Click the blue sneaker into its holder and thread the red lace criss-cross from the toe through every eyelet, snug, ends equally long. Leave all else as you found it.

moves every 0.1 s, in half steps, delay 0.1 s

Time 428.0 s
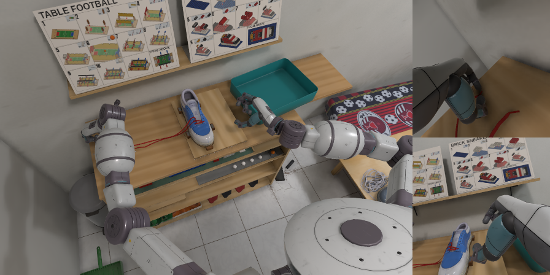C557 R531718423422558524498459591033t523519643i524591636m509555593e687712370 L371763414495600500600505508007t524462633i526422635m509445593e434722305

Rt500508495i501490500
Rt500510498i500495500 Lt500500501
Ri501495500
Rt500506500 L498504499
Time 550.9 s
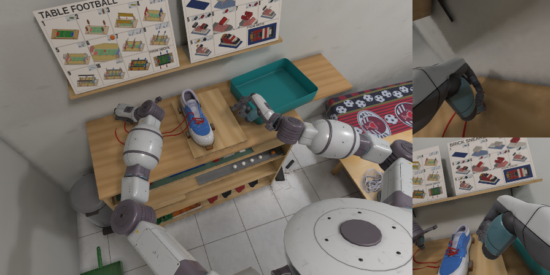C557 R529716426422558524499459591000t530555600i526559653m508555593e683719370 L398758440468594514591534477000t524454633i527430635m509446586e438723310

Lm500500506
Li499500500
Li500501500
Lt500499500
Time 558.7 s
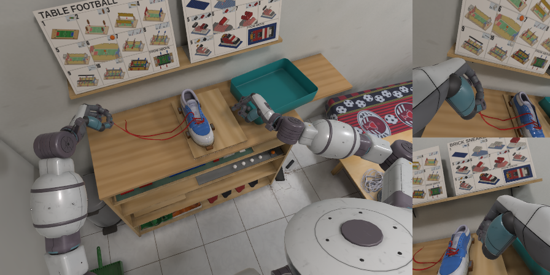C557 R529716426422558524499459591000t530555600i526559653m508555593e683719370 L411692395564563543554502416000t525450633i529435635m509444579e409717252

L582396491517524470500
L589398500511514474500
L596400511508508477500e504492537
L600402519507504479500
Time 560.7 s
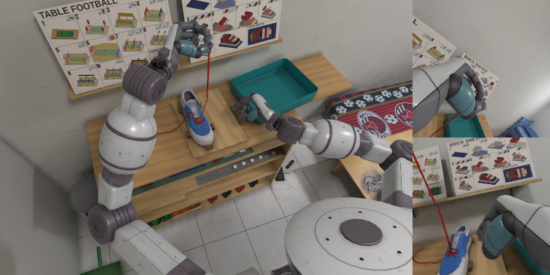C557 R529716426422558524499459591000t530555600i526559653m508555593e683719370 L501618412590519540537517409000t525450633i529435635m509444579e426705304

L501486498
hold
L500500500
hold
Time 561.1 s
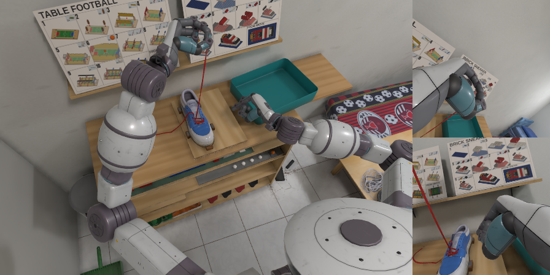C557 R529716426422558524499459591000t530555600i526559653m508555593e683719370 L501616411590519540537516409000t525450633i529435635m509444579e427703305

hold
hold
hold
hold
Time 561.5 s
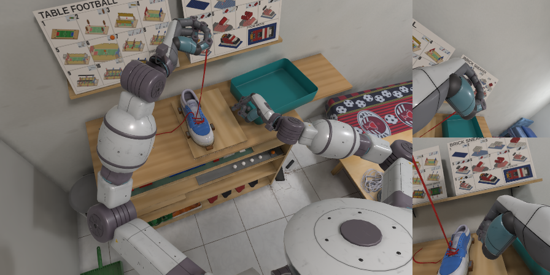C557 R529716426422558524499459591000t530555600i526559653m508555593e683719370 L500615411590519540537516409000t525450633i529435635m509444579e427703305

hold
hold
hold
hold
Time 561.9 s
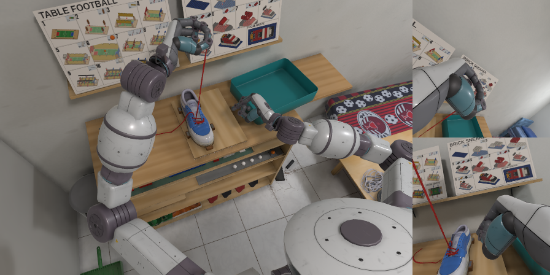C557 R529716426422558524499459591000t530555600i526559653m508555593e683719370 L500615411590519540537516409000t525450633i529435635m509444579e427703305

hold
hold
hold
hold
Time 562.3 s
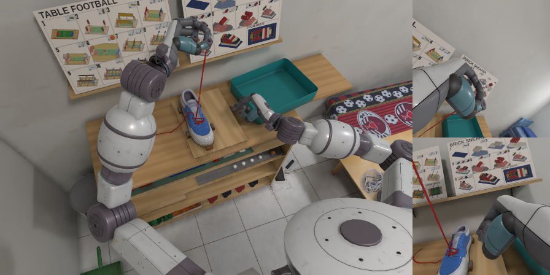C557 R529716426422558524499459591000t530555600i526559653m508555593e683719370 L500615411590519540537516409000t525450633i529435635m509444579e427703305

hold
hold
hold
hold
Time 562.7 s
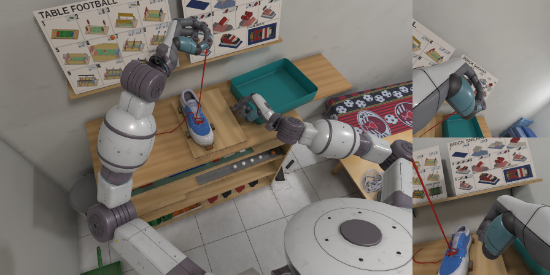C557 R529716426422558524499459591000t530555600i526559653m508555593e683719370 L500615411590519540537516409000t525450633i529435635m509444579e427703305

hold
hold
hold
hold
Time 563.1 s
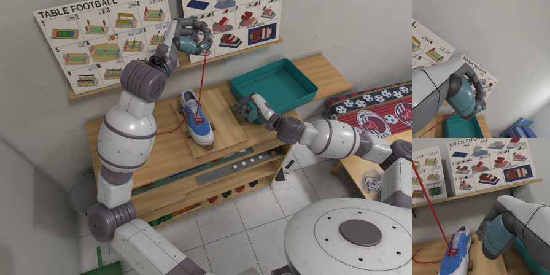C557 R529716426422558524499459591000t530555600i526559653m508555593e683719370 L500615411590519540537516409000t525450633i529435635m509444579e427703305

hold
hold
hold
hold
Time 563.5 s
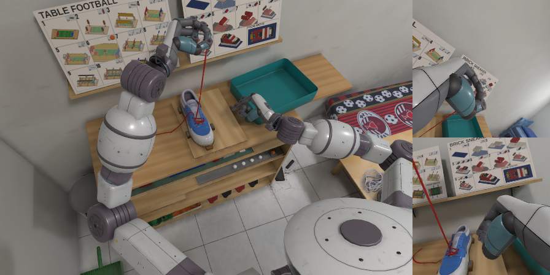C557 R529716426422558524499459591000t530555600i526559653m508555593e683719370 L500615411590519540537516409000t525450633i529435635m509444579e427703305

hold
hold
hold
hold
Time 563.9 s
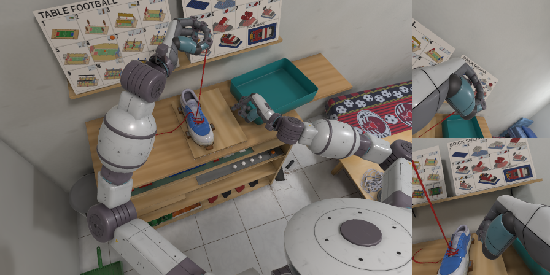C557 R529716426422558524499459591000t530555600i526559653m508555593e683719370 L500615411590519540537516409000t525450633i529435635m509444579e427703305

hold
hold
hold
hold
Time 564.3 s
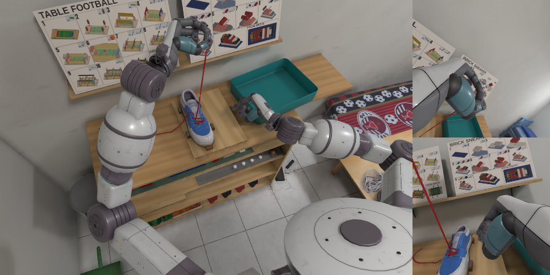C557 R529716426422558524499459591000t530555600i526559653m508555593e683719370 L500615411590519540537516409000t525450633i529435635m509444579e427703305

hold
L500494500
L503488499
L503486499
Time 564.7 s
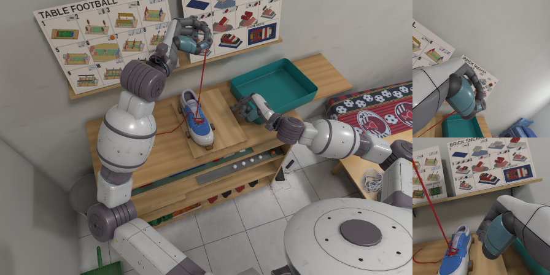C557 R529716426422558524499459591000t530555600i526559653m508555593e683719370 L500615411590519540537516409000t525450633i529435635m509444579e427703305

L503488499
L501486498
L501486498
L501490498
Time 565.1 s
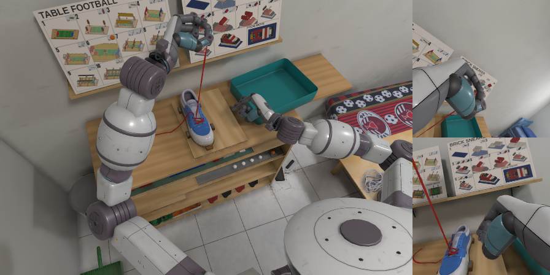C557 R529716426422558524499459591000t530555600i526559653m508555593e683719370 L501612411590519540537516409000t525450633i529435635m509444579e427701307

hold
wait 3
Rt500500503i500503501
Rt499499519i498521505
Rt495479545i496542505
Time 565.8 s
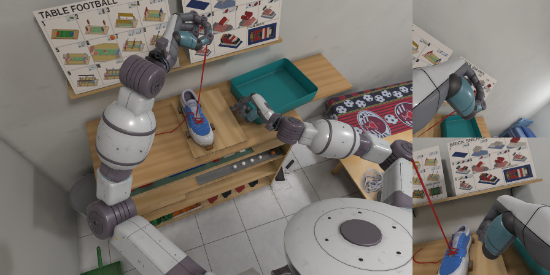C557 R529716426422558524499459591000t530555600i526560654m508555593e683719370 L501611411590519540537516409000t525450633i529435635m509444579e427700307

Rt492445550i496553501
Rt494439533i498547496
Rt496454509i499531494
Rt499477497
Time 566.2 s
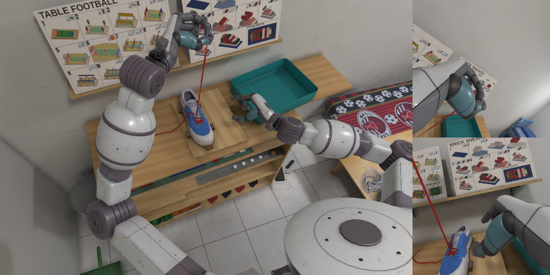C557 R529716426422558524499459591054t523509655i522614657m508555593e683719370 L501611411590519540537516409000t525450633i529435635m509444579e427700307

Ri500507498
hold
hold
R509492505492484497500t500507501i500496501 L517518511497500497500
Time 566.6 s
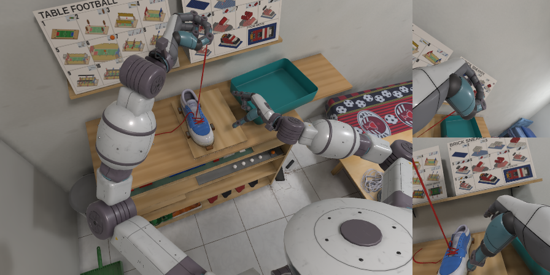C557 R529716426422558524499459591084t522487652i521629653m508555593e683719370 L501611411590519540537516409000t525450633i529435635m509444579e427700307

R518484509484466496500t500510501i500493502 L536534519494500494500
R526476511480460497500t500512501i500491501 L546544525491500490500
R524478509481464500500t500511500i500493500 L539538522492500493500
R518480509485470499500t500511500i500493499 L528532516494500494500e509514505
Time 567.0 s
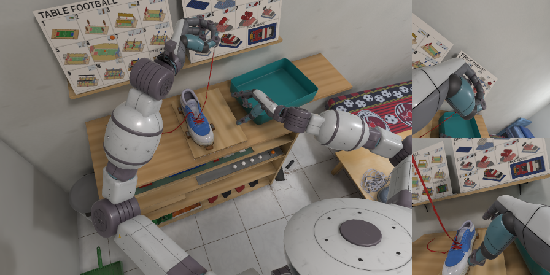C557 R532714427421561505481468593070t522497653i522619656m508555593e689708370 L507617414591517539538511408000t525450633i529435635m509444579e429704309

R514484507487476500500t500511500 L519526511496500494500e506510502
R513484507487478500500t500509499i500495499 L517526511495500496500e509514505
R514486507488478498500t500510492i499494499 L519528513493500495500e512516508
R515486512490476499500t501511486i499491496 L519528513495500496500e511518506
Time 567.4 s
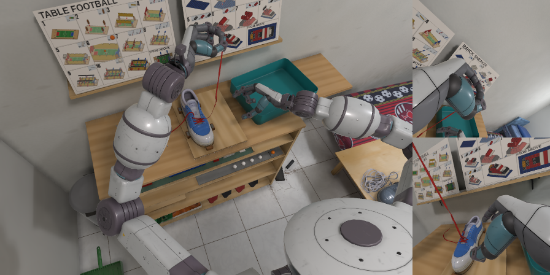C557 R535711427422560484464477590053t522510653i522611655m508555593e693695370 L512623417591514538538506408000t525450633i529435635m509444579e432707310

R511482510487474500500t502510483i501490490e489502507 L512534508496500494500e505522498
R508480507485472501500i502490486e479530512 L504538506
R508478503485472501500t501506493i503491485e472542513 L499542504498500495500
R508478503482472502500t500507497i502491490 L497544503
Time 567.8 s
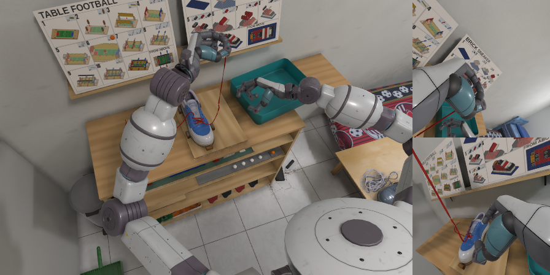C557 R538707428427558465448485584033t524523636i523597645m508555593e691694372 L514630419592513538538502408000t525450633i529435635m509444579e433711310

R508468503471476517500t500510498i502491495 L481564500499500496500
R506456502456482535500i501490498 L463588495499500496500
R497450501447486542500i501490500 L446606489502500494500
R483446500445486546500t500503500i500495500 L443604486502500494500
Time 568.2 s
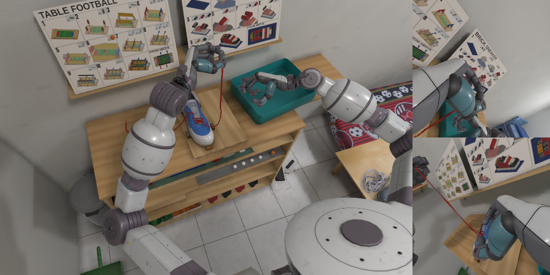C557 R539699427429540442435494576018t524532633i525586635m508555593e686704374 L511643419592510538538500408000t525450633i529435635m509444579e432722303

R464448500450490550500t500505500i500495500 L461570490501500496500
R449454501456498552500t500497500i500498499 L485526495
R435460504461504556500t501499499i501495498m500500498e406632490
R422464504465510557500t500499500i500499500m500500501e380646480
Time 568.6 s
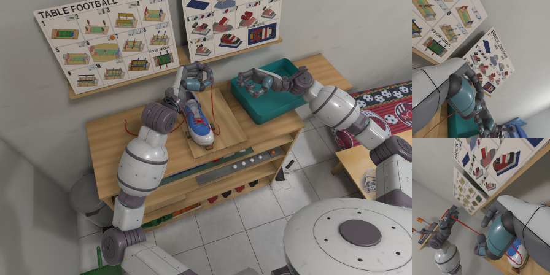C557 R532686427427493432432496573010t524536633i526579635m508555593e675721374 L502657417592507538539500408000t525450633i529435635m509444579e430732292

R415470499467510556500t500503500m500500501e364644470 L499500502
R417470494468508552500t500504500e355632461 L497500501
R430480483469504546500t500501500i500499500e353624447
R443482475471500540500t500504498i501495498m500500497e354614433
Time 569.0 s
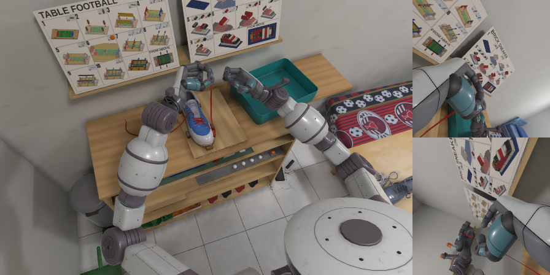C557 R517678428435451442439488578009t524536633i526578635m508554593e649749370 L503657417592507538538500408000t525450633i529435635m509444579e430732293

R449484469472496537500t500501500i500500501m500499500e352602421
R453486466473496535500t500501500i500499500m500499500e348588414
R466492477480496525500t500500501i500503501m500500502e391558436
R484496490e449526469
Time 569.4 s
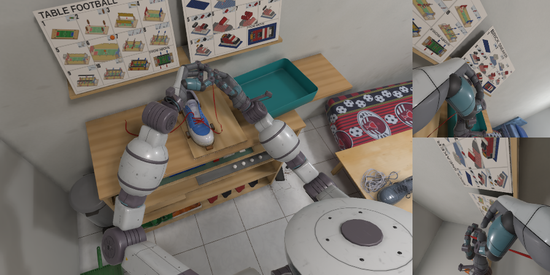C557 R507673423452426453441488580006t524538632i527576635m508554592e619769355 L503657417592507538538500408000t525450633i529435635m509444579e430732293

Ri500501500
hold
hold
hold
